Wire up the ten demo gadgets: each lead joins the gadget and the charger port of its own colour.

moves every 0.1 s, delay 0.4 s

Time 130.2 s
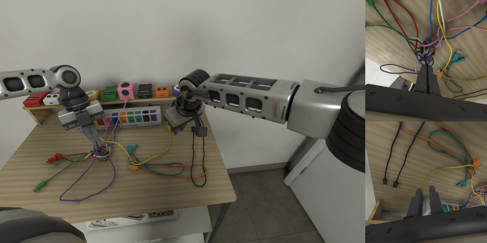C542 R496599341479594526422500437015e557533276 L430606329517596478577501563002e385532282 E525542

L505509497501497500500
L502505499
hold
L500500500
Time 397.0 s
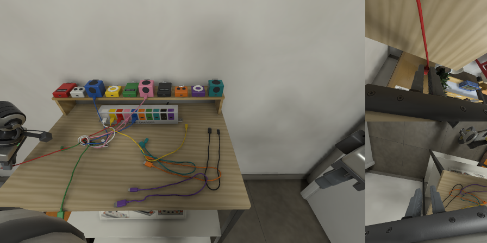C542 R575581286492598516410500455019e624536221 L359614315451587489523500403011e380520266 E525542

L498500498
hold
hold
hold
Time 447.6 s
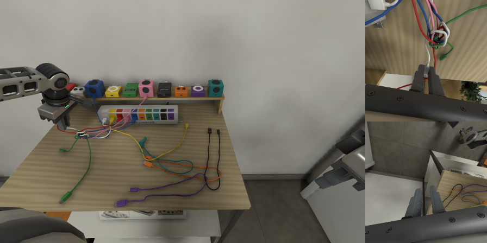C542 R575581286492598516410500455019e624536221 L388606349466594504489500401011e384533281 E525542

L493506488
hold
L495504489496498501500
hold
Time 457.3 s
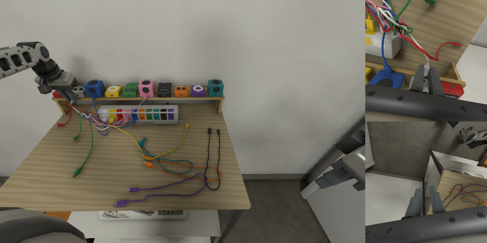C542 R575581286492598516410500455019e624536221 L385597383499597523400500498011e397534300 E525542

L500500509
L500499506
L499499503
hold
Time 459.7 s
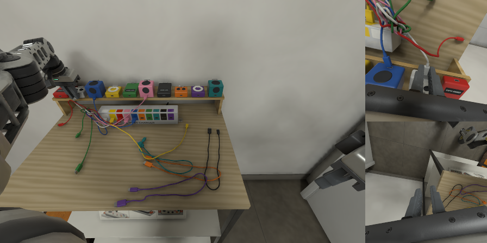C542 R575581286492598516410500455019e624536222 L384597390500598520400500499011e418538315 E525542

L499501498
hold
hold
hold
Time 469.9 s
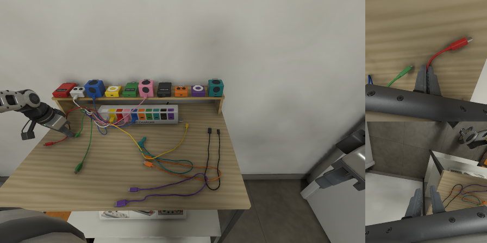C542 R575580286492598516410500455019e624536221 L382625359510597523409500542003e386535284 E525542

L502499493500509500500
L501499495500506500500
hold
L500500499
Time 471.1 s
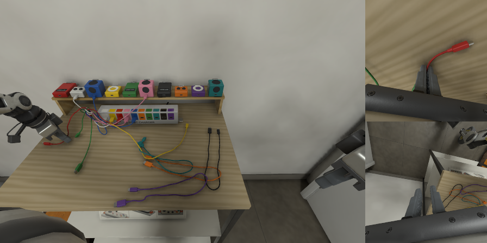C542 R575580286492598516410500455019e624536221 L383625352518596519427500568003e384534281 E525542

hold
L498496498
L496491496500499500500
L494487495501486500500
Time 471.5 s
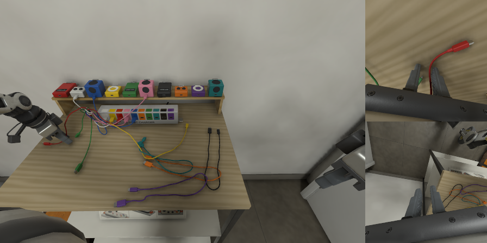C542 R575580286492598516410500455019e624536221 L383625352518596519427500568025e384534281 E525542

L492487494502470500500
L490488494503462501500
L490489495503460501500
L491490495502459501500e495495486
L492492495502458501500
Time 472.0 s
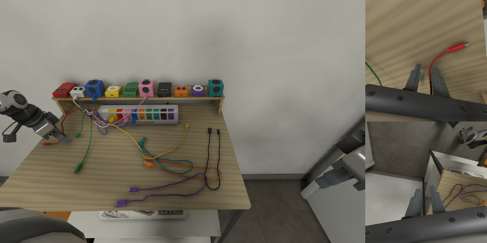C542 R575580286492598516410500455019e624536221 L381621351515596523418499557025e381531275 E525542

L491493496503458501500
L490494496503458501500
L490493497503458500500
L491494497502458500500
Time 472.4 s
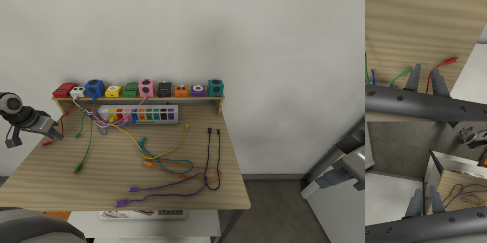C542 R575581286492598516410500455019e624536221 L377616348497595530400496501025e379529268 E525542

L490496498502459501500
L490497499503459501500
L490498499503462501500
L491499500502467501500
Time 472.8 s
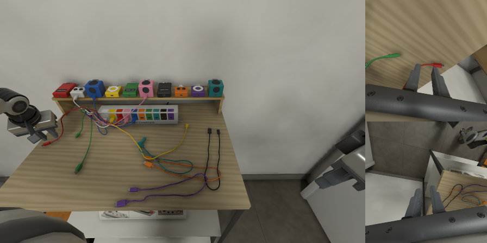C542 R575581286492598516410500455019e624536221 L373613347478594526418497443025e380528269 E525542

L492500500501475501500
L494500501501483500500
L497500500501491500500
hold
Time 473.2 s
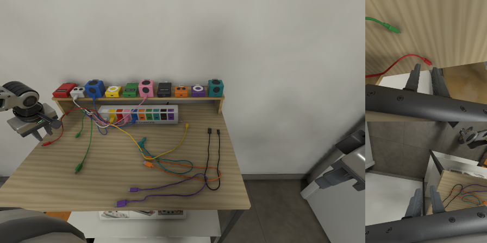C542 R575581286492598516410500455019e624536221 L369612346465593512463498407025e382530275 E525542

hold
L498505499500495500500
L494511497500488500500
L491517495500481500500
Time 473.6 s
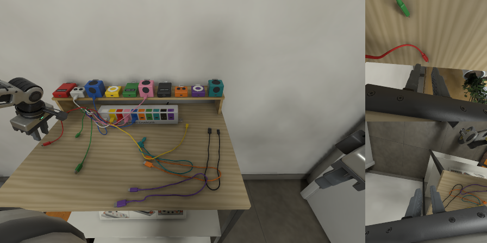C542 R575581286492598516410500455019e624536221 L367612346463593506484500401025e382531278 E525542

L490519494500477500500
L492515495500482500500
L495509497500490500500
L498507498500496500500
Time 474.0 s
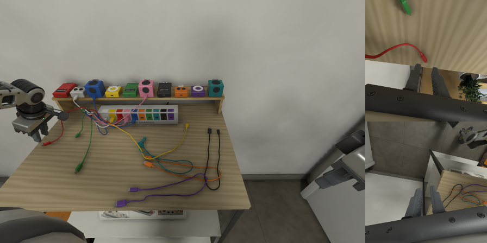C542 R575581286492598516410500455019e624536221 L365615345462593501496500400025e384533281 E525542

L499507499
L500505502
L499502504
L498502505
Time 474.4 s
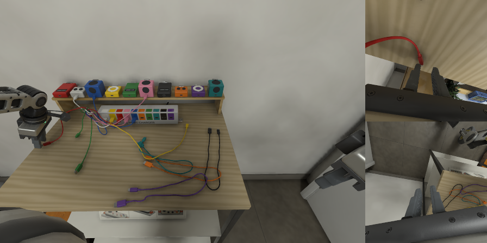C542 R575581286492598516410500455019e624536221 L362621343463593492519499402025e386535285 E525542

L497502506
L496502507
L495503508
L495504508
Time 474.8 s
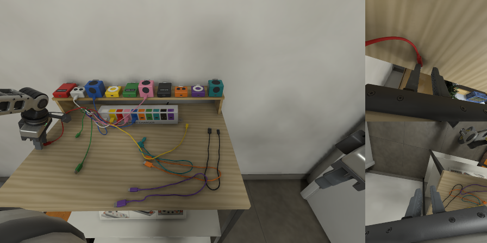C542 R575581286492598516410500455019e624536221 L362622344463593492519499402024e387536286 E525542

L496505507
L497503506
L497500504
hold
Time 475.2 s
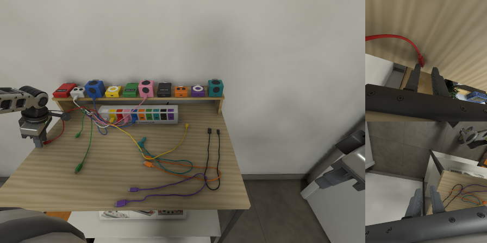C542 R575581286492598516410500455019e624536221 L360622347463593492519500402025e388538288 E525542

hold
hold
L505496504500494500500
L508494509500489500500
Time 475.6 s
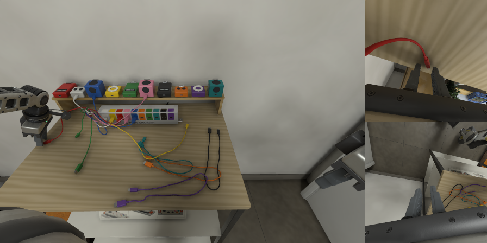C542 R575581286492598516410500455019e624536221 L359623349463593492519499402025e390539290 E525542

L503496511500492500500
L496499510
L496502506
L499504501
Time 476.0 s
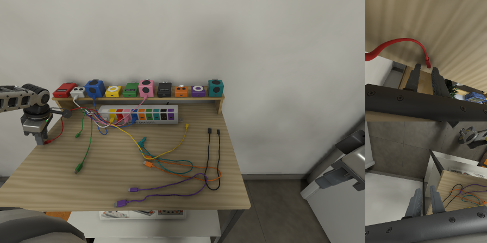C542 R575581286492598516410500455019e624536221 L361622351464593489527499404025e391540292 E525542

L501503498
L503502496
L504502495
L504502494
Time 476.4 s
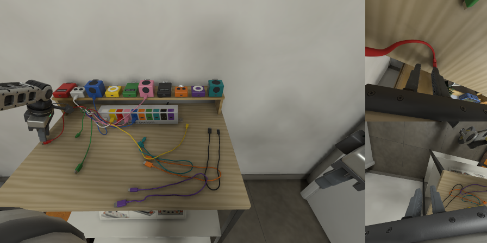C542 R575581286492598516410500455019e624536221 L360622353464593488529499404024e394542295 E525542

L504503494
L505503493
L506504492
L505505492
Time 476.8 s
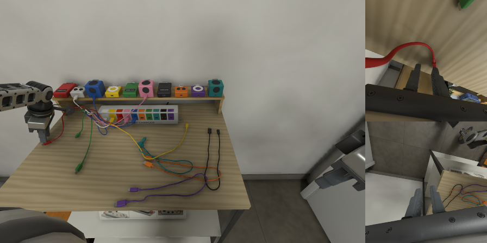C542 R575581286492598516410500455019e624536221 L361622352464593489529500404024e392541294 E525542

L503504495500500500500
L502501496
hold
hold
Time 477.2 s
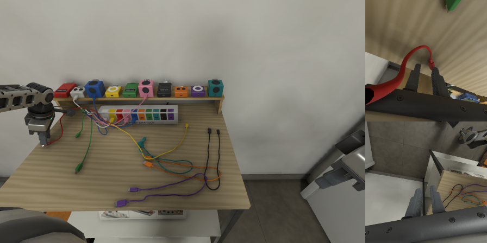C542 R575581286492598516410500455019e624536221 L363623349464593489529499404025e390540291 E525542

hold
L501502502499496503500
L502503503498493505500
L501504503499495504500
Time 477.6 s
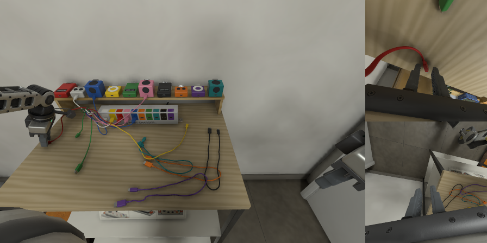C542 R575581286492598516410500455019e624536221 L364623348464592489529500404025e390539290 E525542

L500504501
Le502497504
hold
hold
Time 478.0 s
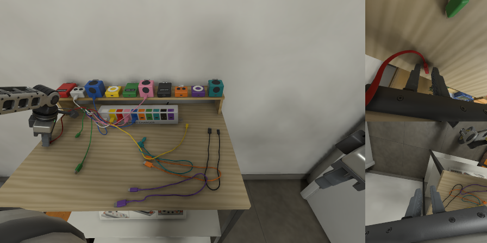C542 R575581286492598516410500455019e624536221 L364624349460590485535500406025e392541293 E525542

hold
L500500500500500500475
hold
hold
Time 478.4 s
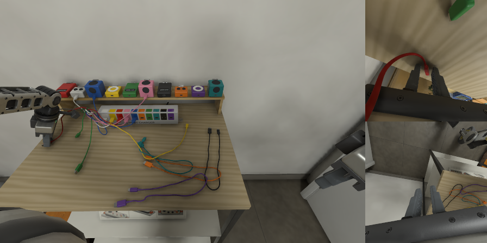C542 R575581286492598516410500455019e624536221 L364625349460590485535500407025e393540294 E525542

hold
hold
hold
L498495498
L497490496500501500500
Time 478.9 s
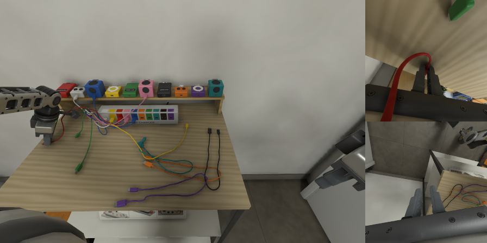C542 R575581286492598516410500455019e624536221 L364625349460590485536500407007e393540294 E525542

L496484495500509500500
L496480495499519499500
L497481497499528499500
L498484499499533499500
L499489500499535499500
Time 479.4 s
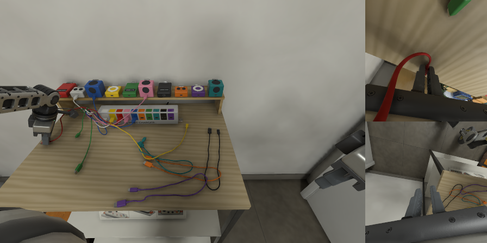C542 R575581286492598516410500455019e624536221 L363622348460590486533500406007e390538291 E525542

L499492502499536499500
L500495503499536499500
L501497504499536499500
L501499505499536499500
